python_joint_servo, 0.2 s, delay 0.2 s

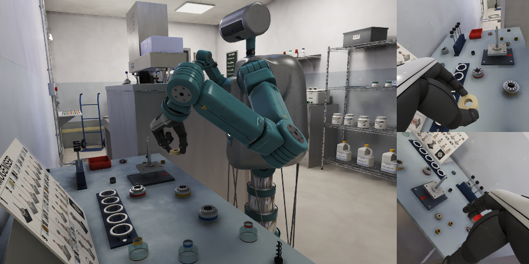R joints 67 69 -24 137 100 -89 21, 333 -227 348, 0 0 -100, 70 71 0, 96, tips 15 -12 123, 21 106 124, 4 106 125. L joints -13 51 56 105 101 -106 -14, 282 465 229, -17 -42 -89, -92 38 0, 15, tips 16 -26 124, 15 -67 125, 6 -44 64. Torso joints 364. Base. Camera 137 1128 393, 12 -98 -18, -99 -12 -3
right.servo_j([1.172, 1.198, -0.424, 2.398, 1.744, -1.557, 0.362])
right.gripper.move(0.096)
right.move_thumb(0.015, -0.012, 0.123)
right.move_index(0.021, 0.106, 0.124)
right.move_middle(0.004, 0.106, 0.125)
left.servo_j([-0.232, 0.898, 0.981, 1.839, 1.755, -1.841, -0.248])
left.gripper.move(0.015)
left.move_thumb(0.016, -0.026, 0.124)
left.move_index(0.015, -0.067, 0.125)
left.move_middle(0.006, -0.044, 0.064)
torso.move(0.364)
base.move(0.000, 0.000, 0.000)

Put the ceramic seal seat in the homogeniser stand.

right.servo_j([1.172, 1.200, -0.422, 2.400, 1.747, -1.557, 0.362])
left.servo_j([-0.233, 0.895, 0.986, 1.843, 1.755, -1.842, -0.247])
left.gripper.move(0.001)
left.move_thumb(0.016, -0.031, 0.123)
left.move_index(0.015, -0.062, 0.124)
left.move_middle(0.006, -0.044, 0.065)
base.move(0.039, -0.028, -0.235)
